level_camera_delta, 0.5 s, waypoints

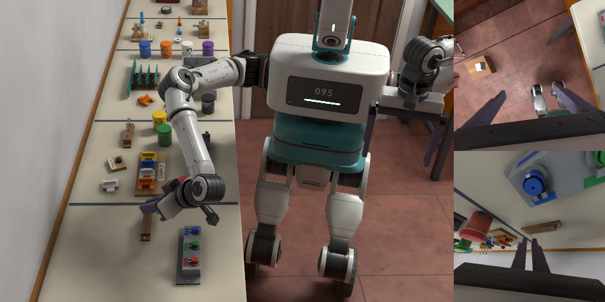R -192 961 1008, -63 64 44, -57 0 -82, 13. L 405 744 963, 0 100 0, -97 0 24, 128. Base. Camera 1008, 1 61 79, 100 -2 0

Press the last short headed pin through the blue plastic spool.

R499507499500500500494 B500500500
